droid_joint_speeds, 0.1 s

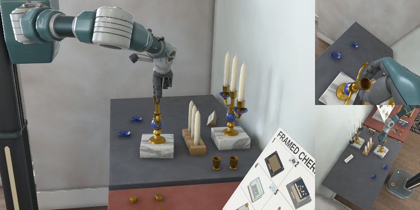R joints 95 43 -114 106 111 -38 -37, 473 -33 227, -1 -2 -100, 8 100 -2, 35, tips 15 21 125, 24 71 126, 6 71 125, -10 42 62, -22 41 56. Torso joints 824. Base. Camera 341 -1331 671, 9 93 -34, 99 -10 -1

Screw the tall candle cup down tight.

[-0.36, -0.33, 0.52, -0.64, 0.56, -1.27, -1.91, 0.64, 0.000, 0.000, 0.000, 0.000, 0.000, 0.000, 0.000, 0.000, 0.000, 0.000, 0.000, 0.015, 0.000, 0.000, 0.000, 0.000, 0.000, 0.000, 0.00]
